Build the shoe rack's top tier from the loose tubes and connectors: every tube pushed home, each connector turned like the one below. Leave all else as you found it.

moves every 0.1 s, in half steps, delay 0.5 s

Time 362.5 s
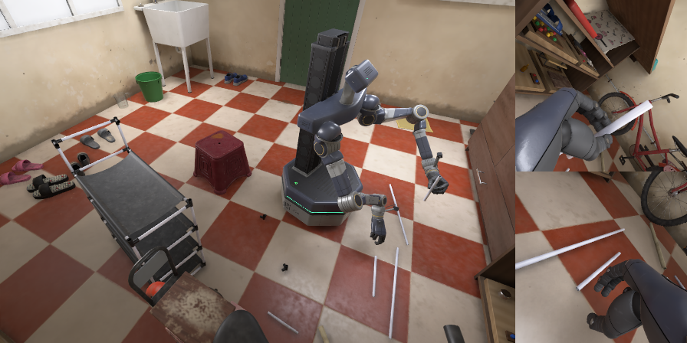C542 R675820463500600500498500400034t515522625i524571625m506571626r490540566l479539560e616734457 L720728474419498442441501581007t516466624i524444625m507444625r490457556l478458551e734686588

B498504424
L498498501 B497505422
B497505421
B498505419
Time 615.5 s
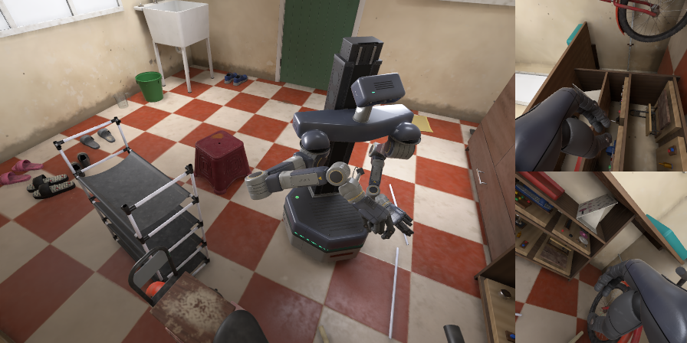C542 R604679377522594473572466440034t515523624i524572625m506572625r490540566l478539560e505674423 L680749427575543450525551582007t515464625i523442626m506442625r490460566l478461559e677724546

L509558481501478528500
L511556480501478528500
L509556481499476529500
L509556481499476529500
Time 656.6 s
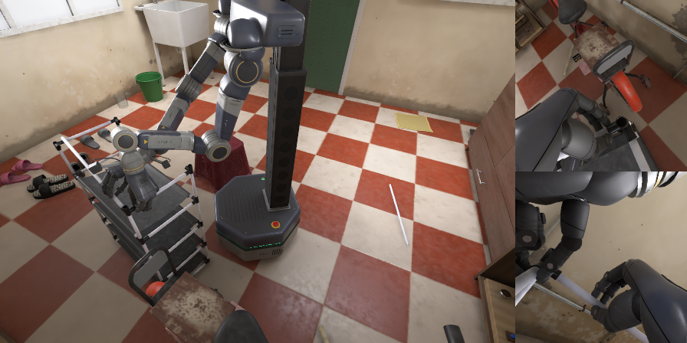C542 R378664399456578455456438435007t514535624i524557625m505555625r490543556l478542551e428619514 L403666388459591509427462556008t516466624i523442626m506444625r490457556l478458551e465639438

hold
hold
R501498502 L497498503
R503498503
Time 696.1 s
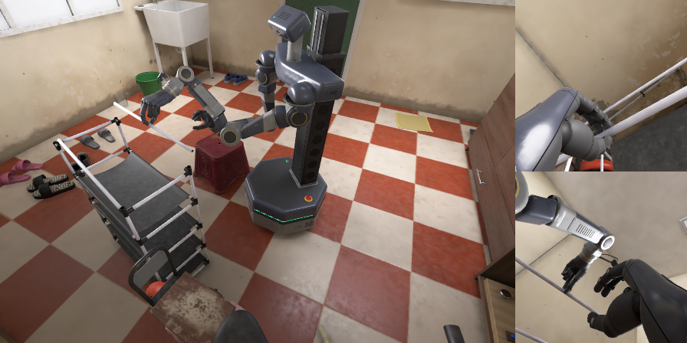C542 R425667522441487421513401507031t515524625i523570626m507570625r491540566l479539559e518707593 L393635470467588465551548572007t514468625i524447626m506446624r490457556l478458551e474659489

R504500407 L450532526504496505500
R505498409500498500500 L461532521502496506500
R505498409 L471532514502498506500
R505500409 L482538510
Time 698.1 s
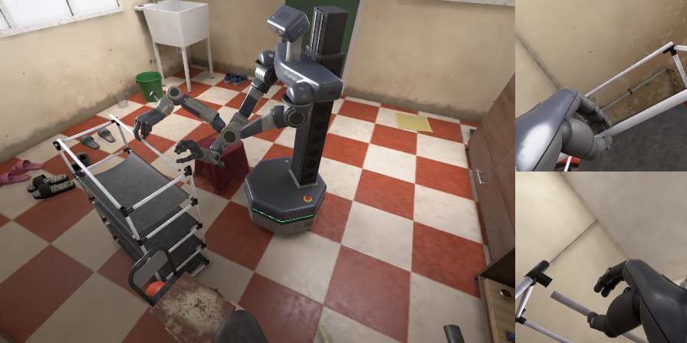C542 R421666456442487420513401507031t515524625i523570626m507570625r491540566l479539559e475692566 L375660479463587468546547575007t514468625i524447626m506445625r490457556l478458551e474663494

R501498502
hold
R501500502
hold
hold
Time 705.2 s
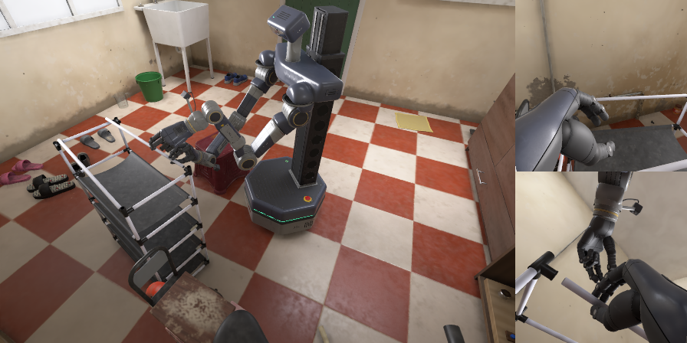C542 R417666450442487420512401507007t515535624i523557625m506557625r490543556l478542551e472686559 L410642444430569517545525586032t515477625i524430626m506430625r490460566l478461559e489683477

L554516453527512521500
L554518453525512522500
L554518453527512521500
L553518456527512521500
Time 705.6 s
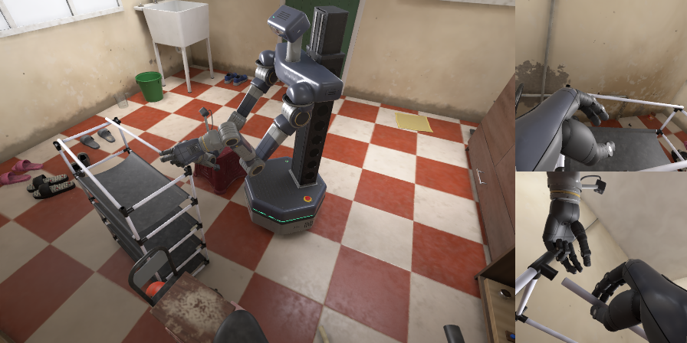C542 R417666450442487420512401507007t515535624i523557625m506557625r490543556l478542551e472686559 L423646432421549537549515586032t515477625i524430626m506430625r490460566l478461559e497690474

L548522464525512522500
L541530478525510522500
L530540500518508516500
L523552523510506509500
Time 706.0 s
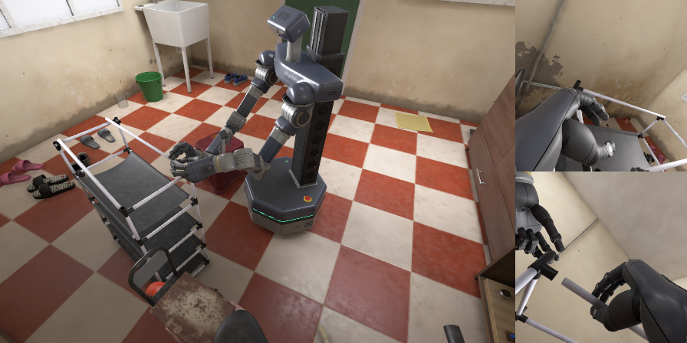C542 R417666450442487420512401507007t515535624i523557625m506557625r490543556l478542551e472686559 L433649423418529550554508584032t515477625i524430626m506430625r490460566l478461559e503693471

L512562547507504506500
L504564559
L503542542503500501500
hold
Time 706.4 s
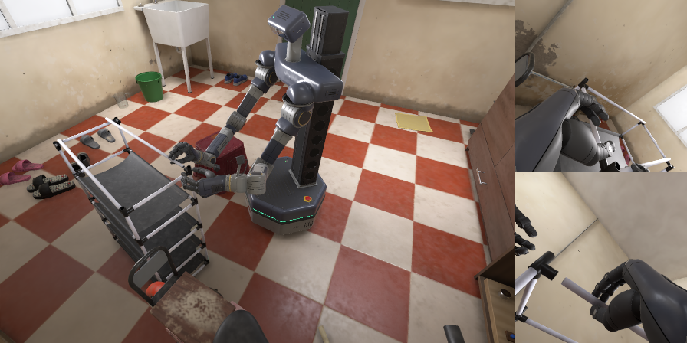C542 R417666450442487420512401507007t515535624i523557625m506557625r490543556l478542551e472686559 L445654415421502561561501579032t515477625i524430626m506430625r490460566l478461559e507695470

L501500502
hold
hold
hold
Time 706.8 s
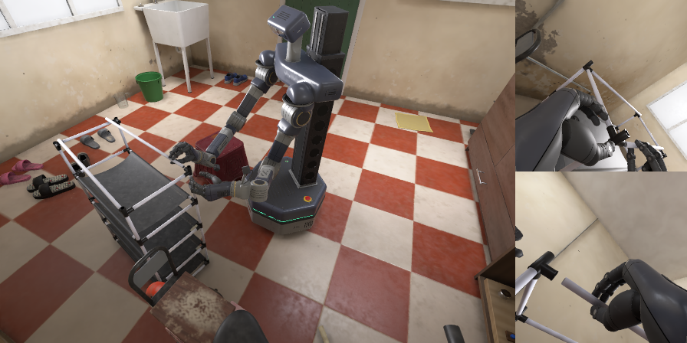C542 R417666450442487420512401507007t515535624i523557625m506557625r490543556l478542551e472686559 L447666423422497563563500578032t515477625i524430626m506430625r490460566l478461559e517702481

L499498503
L497496503
hold
hold
hold
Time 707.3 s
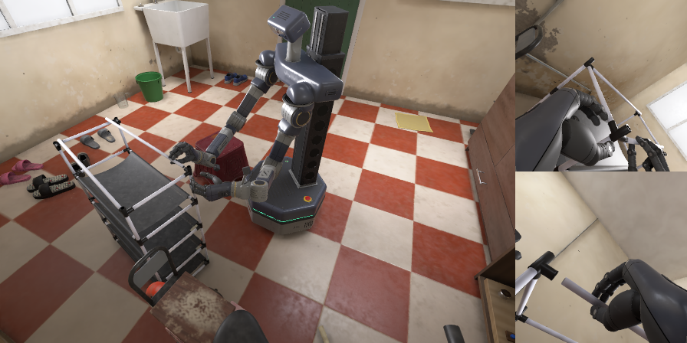C542 R417666450442487420512401507007t515535624i523557625m506557625r490543556l478542551e472686559 L447668425422496562563500578032t515477625i524430626m506430625r490460566l478461559e520703483

R504498498 L494498507t500490500i500509500m501508500
R507498497 L488498512500502500500t500488500i500512500m501512500
R507498497 L486498513t500493499i500507500m500506500
R507498497 L486496513t501493498i499503499m500503499l500500499
R507498497 L484496513t500497500i499503500m500503500l501500500
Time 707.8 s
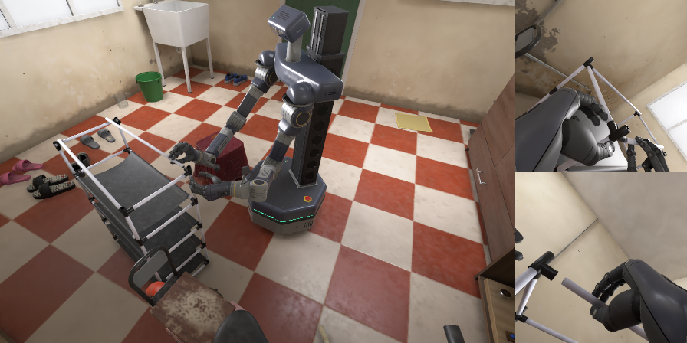C542 R417666450442487420512401507007t515535624i523557625m506557625r490543556l478542551e472686559 L446668425422496563563500578032t515477625i524430626m506430625r490460566l478461559e519703483

R507498497 L486496513500502500500t500497499i499503499m500503499r500499500
L492498508t500494498i499505499m500504499r500499498l500500498
Lt500501500i500501500m499500500r500500501l500500501
Lt500498500i500501500m500501500r499500500l499500500
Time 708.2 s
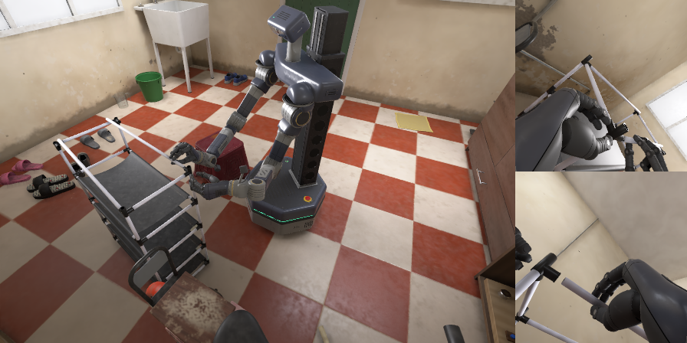C542 R418666449442487420512401507007t515535624i523557625m506557625r490543556l478542551e473686558 L444668427423496563563500577013t515467625i524440626m507439625r490460566l478461559e519703483

Lt501495499i500502499m500502499r500500498l500500499
Lt501492498i500504499m500504499l501500497
Lr500500497l501499497
Lt499506502i501497501m500498502r500500502l500500502
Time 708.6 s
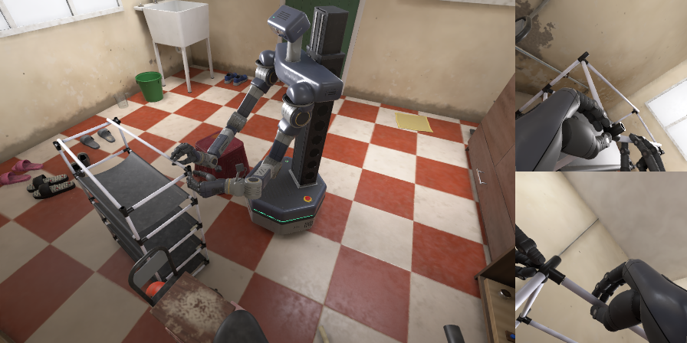C542 R419666448442487420512401507007t515535624i523557625m506557625r490543556l478542551e473686558 L441667429423496564564499577006t515463623i523443625m506442624r490460565l479461559e519703484

R501496502 Lr500500502l500500502
hold
Lr500500502l500500501
hold
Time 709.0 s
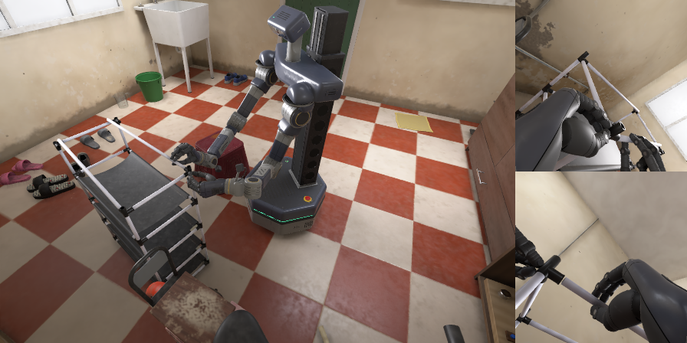C542 R419666448442487420512401507007t515535624i523557625m506557625r490543556l478542551e473686558 L441667429423496564564499577000t516457622i523446624m506445624r490460563l479461557e519703484

Lr500500501
hold
R503500501 Ll501500500
hold
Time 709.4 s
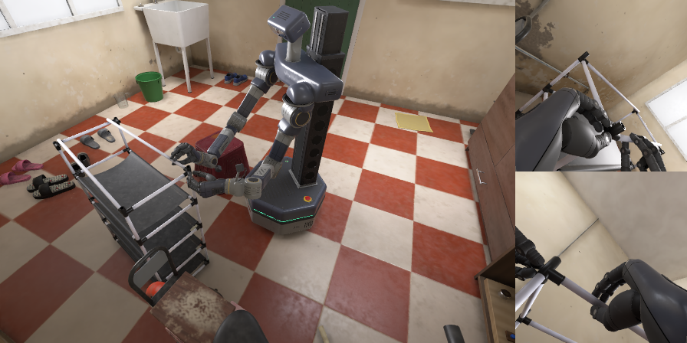C542 R419666448442487420512401507007t515535624i523557625m506557625r490543556l478542551e473686558 L441667429423496564564499577007t515464624i524442625m506442625r490460566l478461559e519703484

R504498498
R506498498
R506498498
R506498499 Lm500499500
R506498499
R506500498
hold
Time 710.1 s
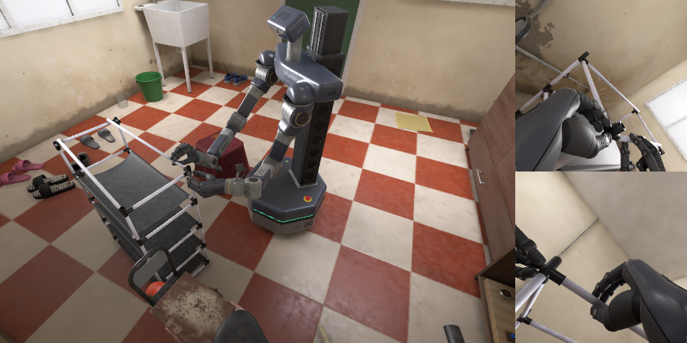C542 R419666448442487420512401507007t515535624i523557625m506557625r490543556l478542551e473686557 L441667429423496564564499577007t515464624i524442625m506442625r490460566l479461559e519703484

R504498500 Lm500498501
hold
R504498500 Lm501497502
R504498500501502502500 L498498505500498500500i499499501
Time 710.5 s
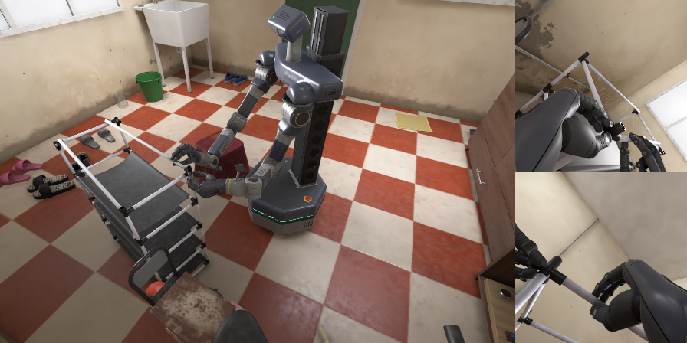C542 R420666447442487420512401507007t515535624i523557625m506557625r490543556l478542551e474686557 L442667429423496564564499577006t515464624i524442625m506443625r490460566l479461559e519703484

R506498499501506502500t502520493i498487495m500494498 L499496507500494500500
R508498499500508500500 L499496509500492500500
L499496509500492500500
R508500499 L499498507500490500500
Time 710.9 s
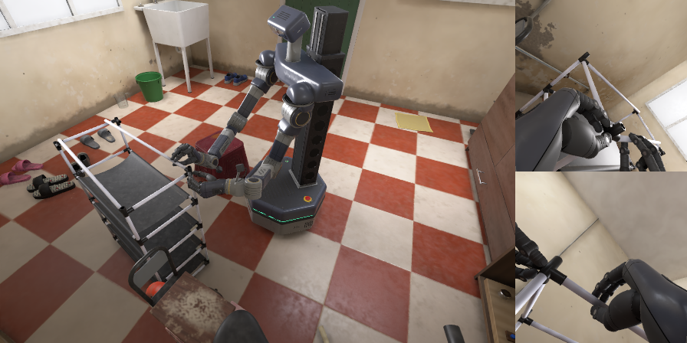C542 R420666447442487420512401507007t514535624i523557625m506557625r490543556l478542551e474686557 L442667429423496564564499577006t515464624i524442625m506443624r490460566l479461559e519703484

R508500499t502518493i498488495 L497498508500490500500
Rt502518494m499495498 L498498510500492500500i500501500m500497502
Rt502517494i497489496 L498496510502492499500
R510500498i497489496 L498496510500494500500
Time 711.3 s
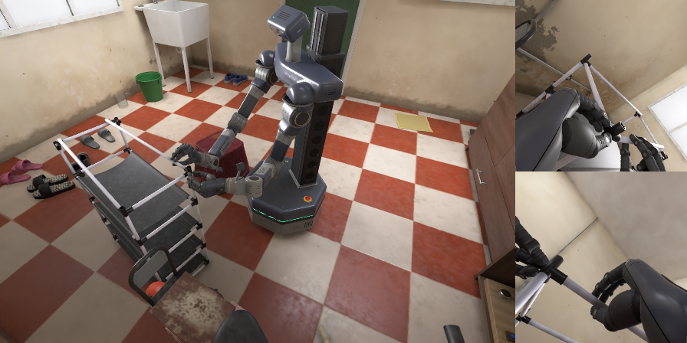C542 R420666447438487422513401506007t514535624i524557625m506557625r490543556l478542551e475686556 L442667429420496560560499580007t515464624i523442626m506443625r490460566l479461559e521704486

Rm500495497 Li500500499
L497496508501500502500i500500499
hold
hold
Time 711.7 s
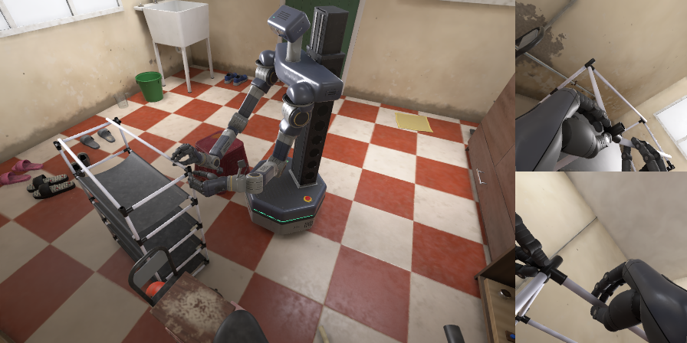C542 R420666447438487423512401506007t514535624i524556625m506557625r490543556l478542551e475686556 L442668429416496554554499584007t515464624i523442626m506443625r490460566l479461559e525705488

Lm501497501
Rt503518493i498488495
hold
R506498499501500502500
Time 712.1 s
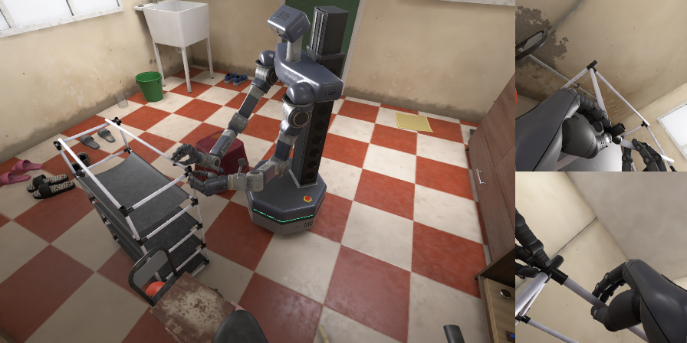C542 R421666447438487423512401506007t514535624i523557626m506557625r490543556l478542551e475687556 L442668429414496551551499586007t515464624i524442625m506442626r490460566l479461559e528706489

R509498501501502502500t504520493i498487495m500494497
R509500501501504502500t504521492m500493497 Lm500498501
R512500502501506502500t504522492 Lm500499501
R512498502501506502500i497486494m499493497
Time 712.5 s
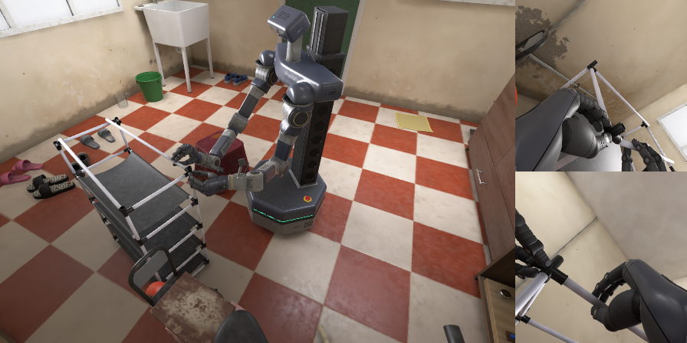C542 R421666447438487423512401506007t514535624i523557626m506557625r490543556l478542551e475687556 L442668429414496551551498586007t515464624i524442625m506442625r490460566l479461559e528706489

R511498500500504500500 Li500501501
R510498498t503521492
L496496506
Rt504520493i499487495
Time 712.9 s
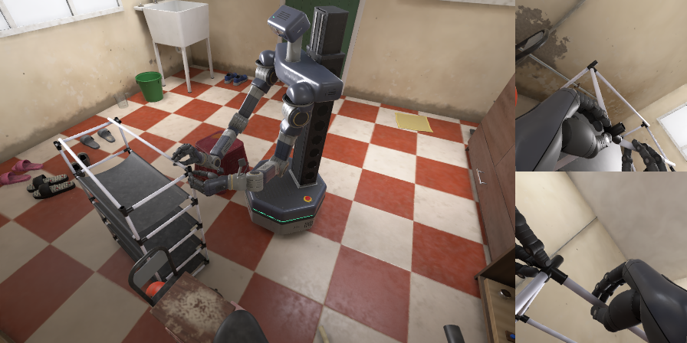C542 R421666447436487424513401506007t514535624i523556626m507557625r490543556l478542551e476687556 L442668429414496551551498586008t515464624i524442625m506441625r490460566l479461559e528706490

Li500499500m501499501
hold
hold
R506500499t503520493m500494498 Li500499500
